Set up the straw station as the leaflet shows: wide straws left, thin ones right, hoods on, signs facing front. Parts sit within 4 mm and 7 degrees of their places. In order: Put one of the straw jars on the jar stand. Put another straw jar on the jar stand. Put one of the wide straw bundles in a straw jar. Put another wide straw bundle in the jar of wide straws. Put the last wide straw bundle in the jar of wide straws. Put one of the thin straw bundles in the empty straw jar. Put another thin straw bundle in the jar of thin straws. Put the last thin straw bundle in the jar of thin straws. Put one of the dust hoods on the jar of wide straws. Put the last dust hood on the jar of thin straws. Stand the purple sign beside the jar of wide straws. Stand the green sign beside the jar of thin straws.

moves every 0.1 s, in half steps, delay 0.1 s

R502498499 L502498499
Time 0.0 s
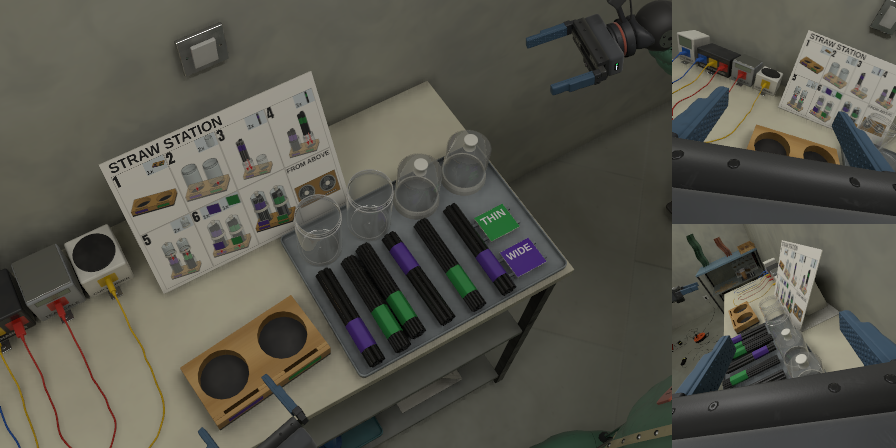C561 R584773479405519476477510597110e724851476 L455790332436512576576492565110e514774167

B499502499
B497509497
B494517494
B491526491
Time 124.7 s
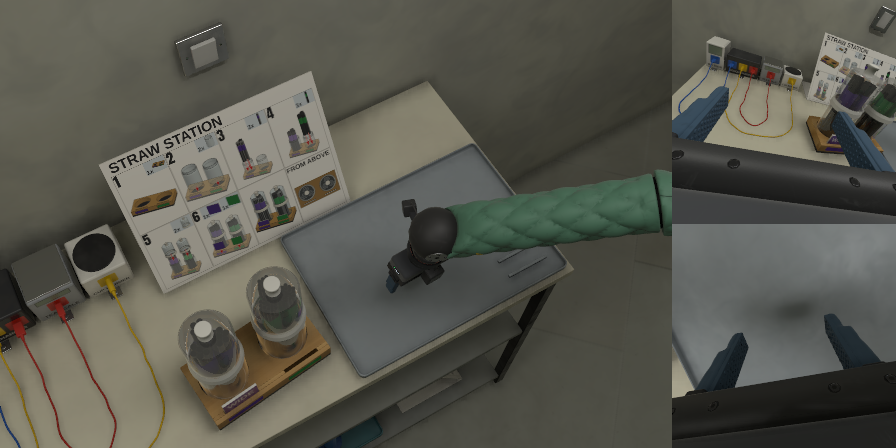C561 R531837408491599508585504553082e654743386 L419790282458512590590492543110e434774107

R595500583471502479500e517532508
R595502583471502479500e505534509
R596500585471502479500e502548514
R596500585469502478500e495560516
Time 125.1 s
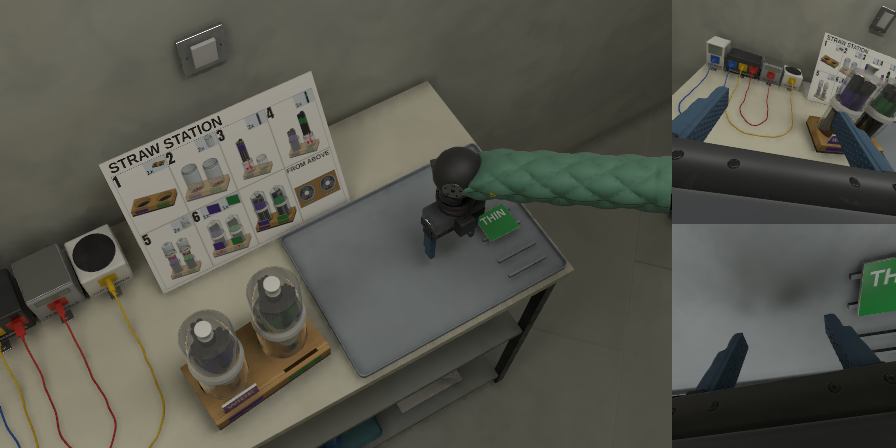C561 R550838426505599486586503551082e661750387 L419790282458512590590492543110e434774107

R591502578473502479500e480546515
R577500567477502481500
R558496549483502486500
R539498534490500490500
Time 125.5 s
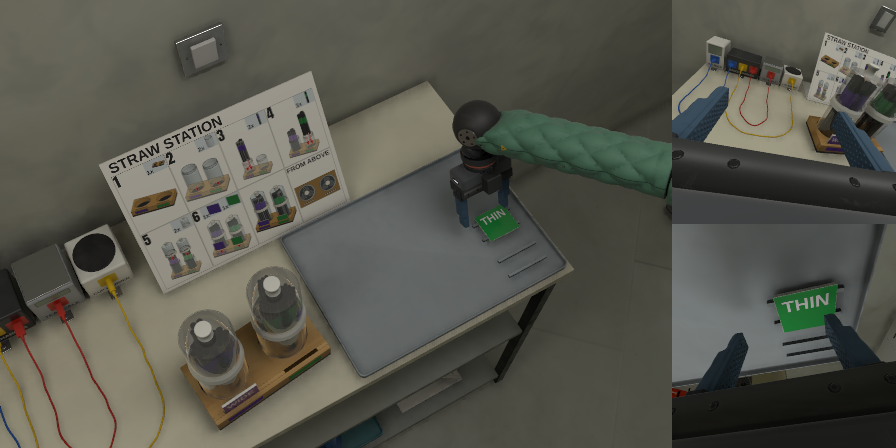C561 R569838442518592465587501549082e660759390 L419790282458512590590492543110e434773106

R520498516495500493500
hold
hold
R502504501
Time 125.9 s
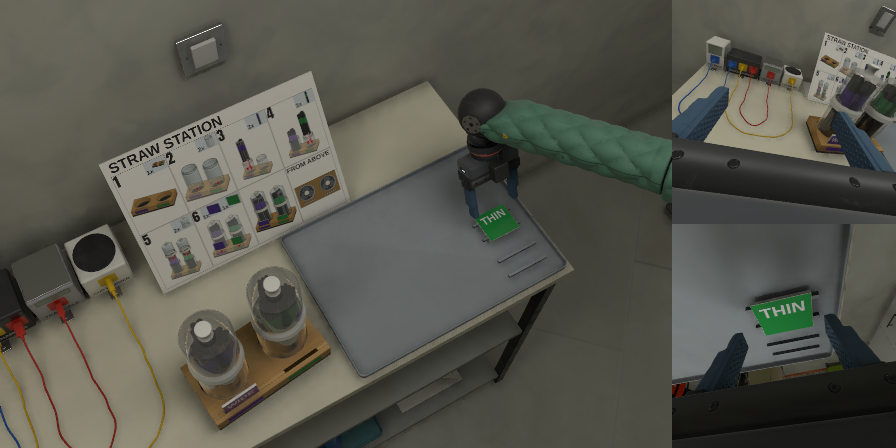C561 R571838444521590463587500549082e659760390 L419790282458512590590492543110e435773106

R502510504
R501522506
R499528507
R502532504
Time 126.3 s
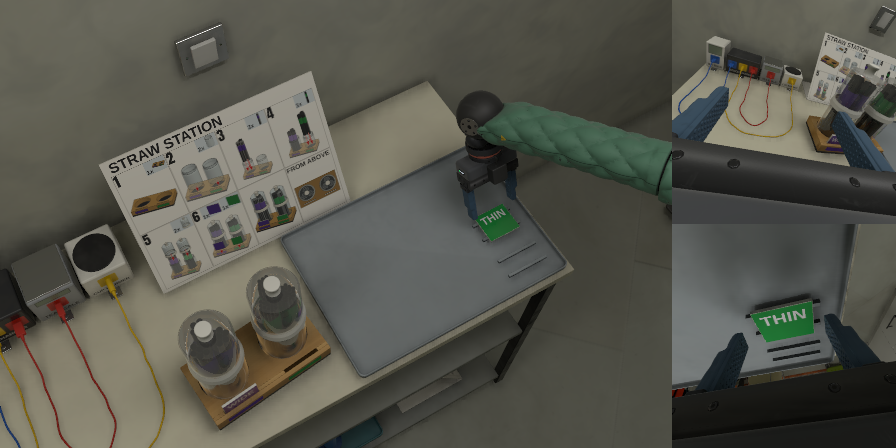C561 R571842445521590463587500549082e658761391 L419790282458512590590492543110e434773106

R502530501
R503520500
R503510500
R504504498
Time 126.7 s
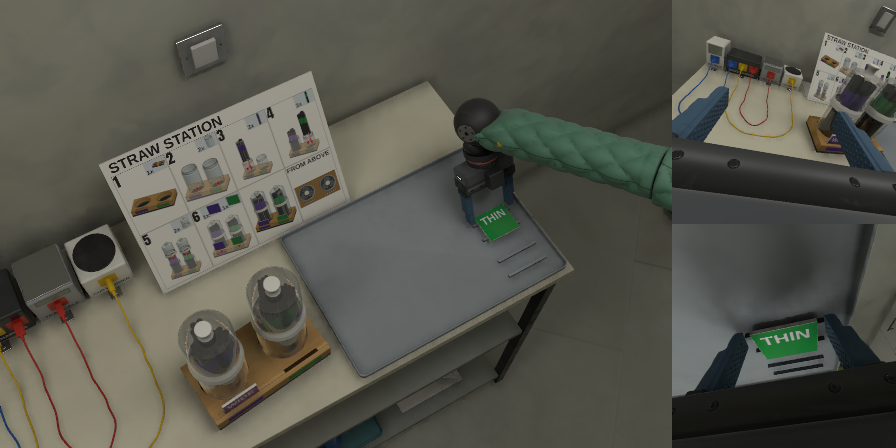C561 R571847446521590463587500549082e657764391 L419790282458512590590492543110e435773106

hold
R501498498
hold
R501498498500500500474
hold
R503498500
hold
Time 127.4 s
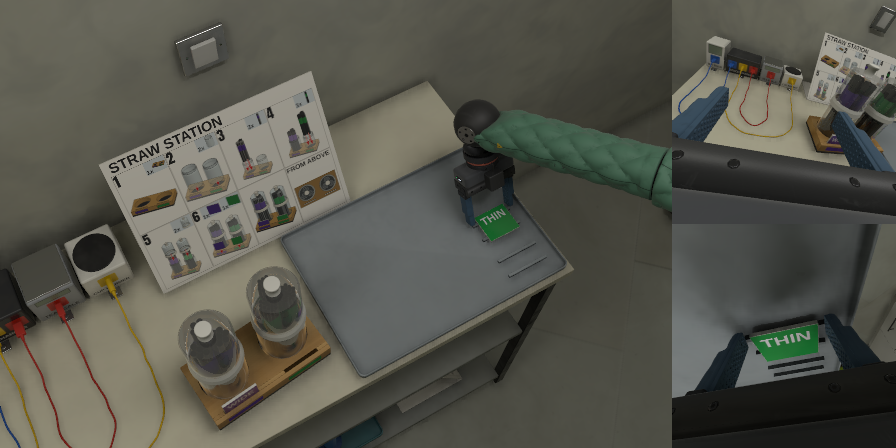C561 R571848446521590463587500549082e657765391 L419790282458512590590492543110e435773106

hold
hold
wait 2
R501496498
R501486498
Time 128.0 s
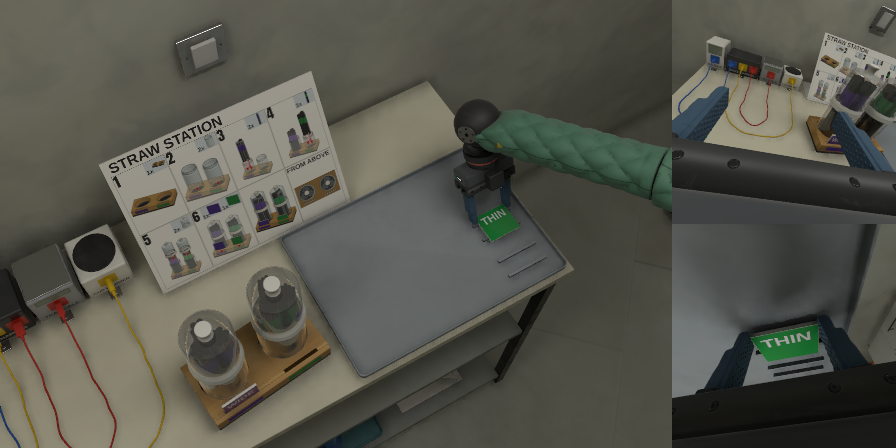C561 R571848446521590463587500549069e657765391 L419790282458512590590492543110e435773106

R500476497502500501500
R490464487506500505500e501482496
R477456471513498510500e511472493
R456458447523498516500
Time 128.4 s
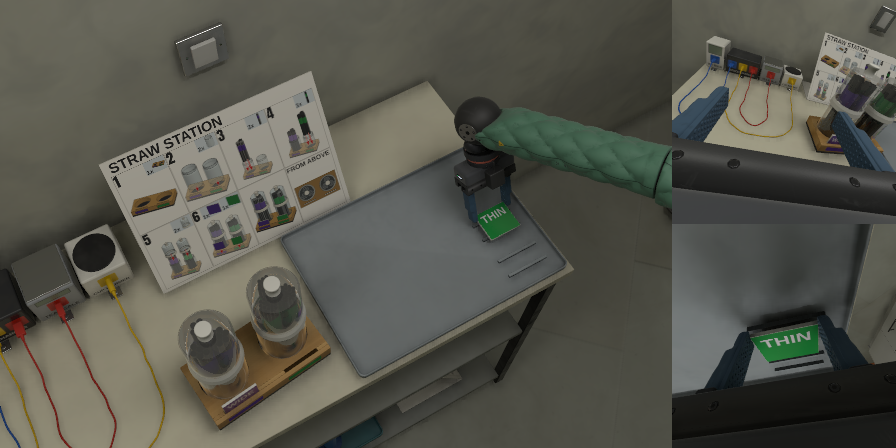C561 R570844445520591465587500549069e658762391 L419790282458512590590492543110e435773106

R438466427531498522500
R425474414536498526500
R416480410539498528500e519474489
R414482406540498530500e507472491
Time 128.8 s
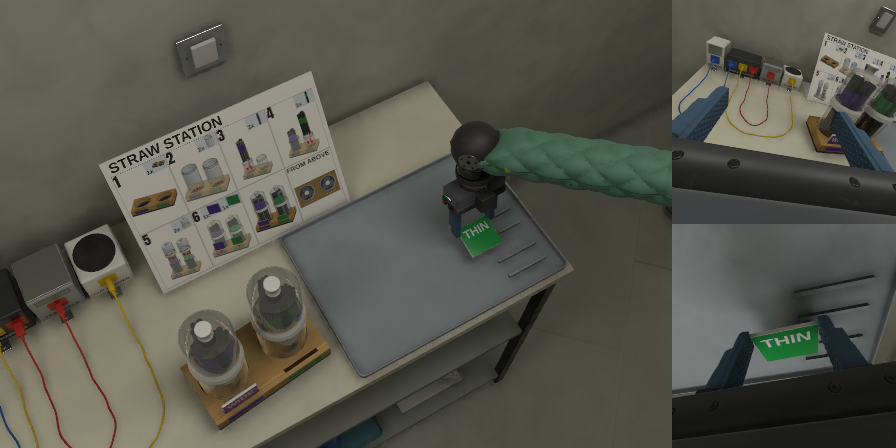C561 R555837429505599489586502551069e668754387 L419790282458512590590492543110e435774106

R412480402542496531500e498474493
R417478405540496530500e485476496
R414476406542498528500e470474499
R414478406542498528500e453472501
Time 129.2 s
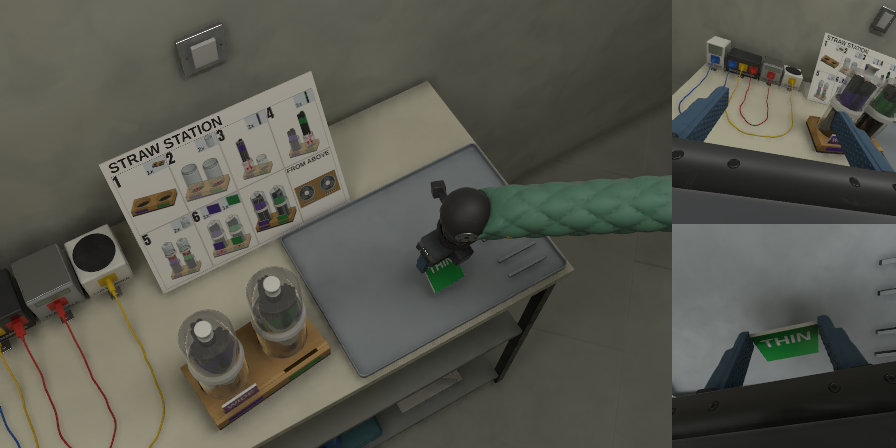C561 R539833411486598516585503553069e668749386 L419790282458512590590491543110e434774107

R415476404542496528500e438472501
R418474404542496528500e423478503
R415474404542498528500e404486505
R412476409543498527500e387492507
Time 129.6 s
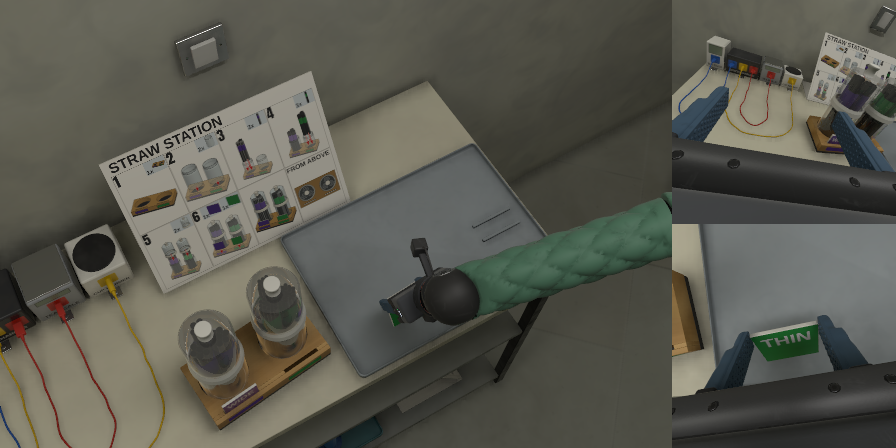C561 R521829391468584544583503556069e657742385 L419791282458512590590491543110e434774107

R405480417541498525500e367498504
R397484430537498524500e356504498
R392490447532498521500e349514490
R394496459528498517500e359516485
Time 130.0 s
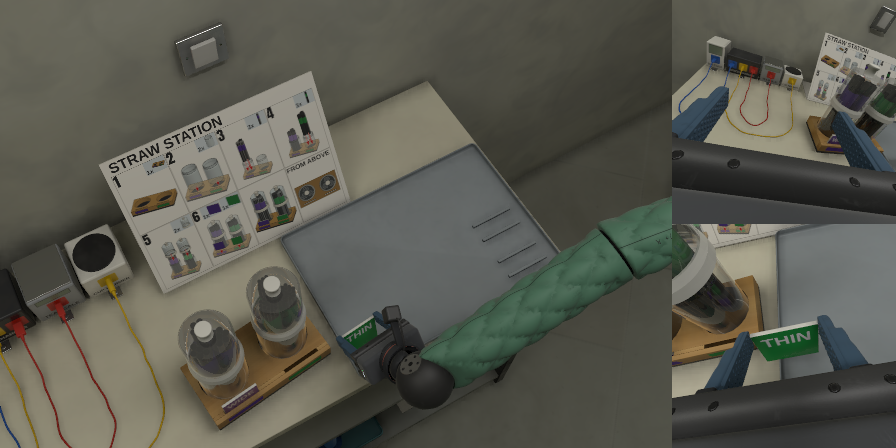C561 R500825374454561564582501557069e631741386 L419791282458512590590491543110e434774107

R404498469522500515500e376520483
R428498478517500511500e409518486
R456498488511500506500
R481496495
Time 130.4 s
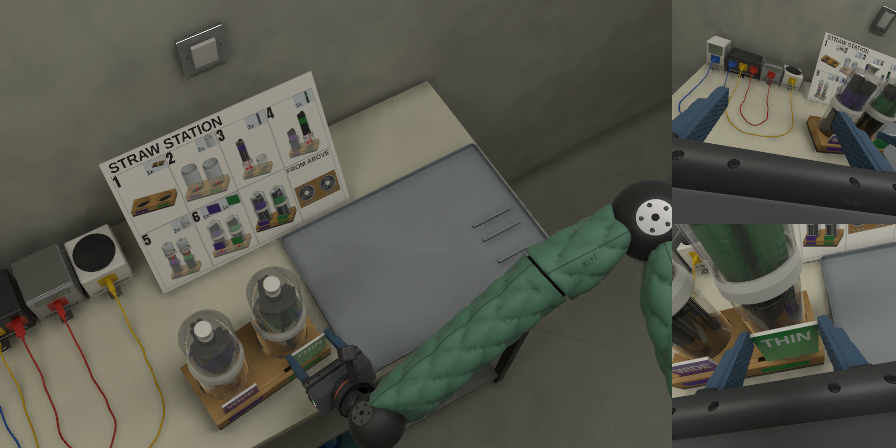C561 R480825367448545573582500558069e607743382 L419791282458512590590491543110e434774107

R498496499502500501500
hold
hold
hold
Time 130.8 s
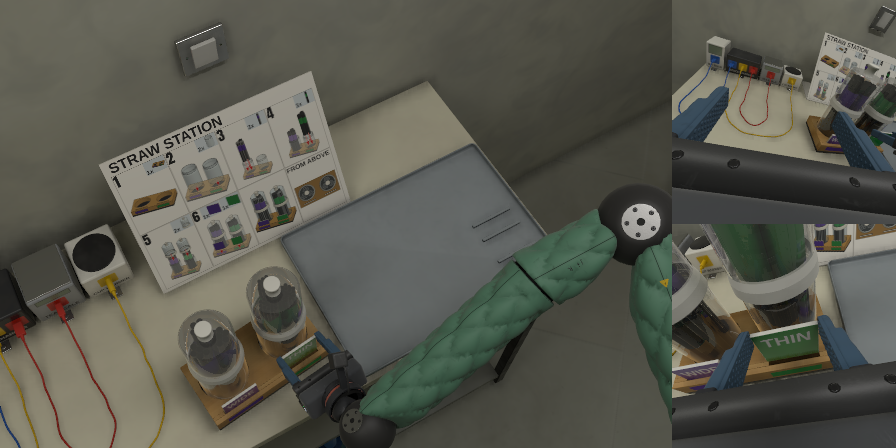C561 R477825366448542574582500558069e604744382 L419790282458512590590492543110e434774107

hold
hold
R504496501
hold
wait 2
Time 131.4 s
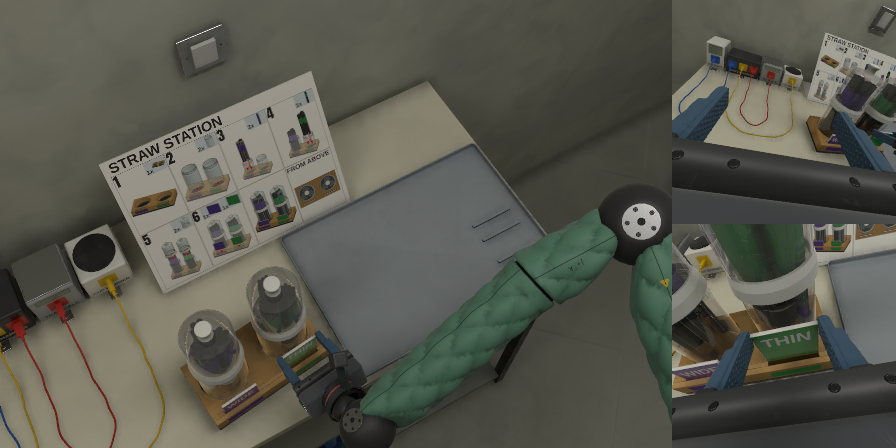C561 R477825367448543574582499558069e604744382 L419790282458512590590492543110e434774107

R502498501
R502502501
R501504498
R501506498
R503506500
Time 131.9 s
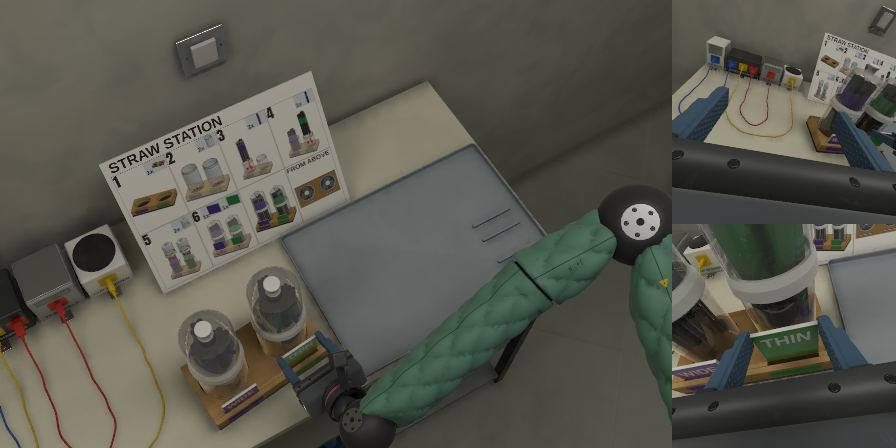C561 R477826367448543574582499558069e603745382 L419790282458512590590492543110e434774107

R503508500
R503508500
R503508500
R503508500e490506500
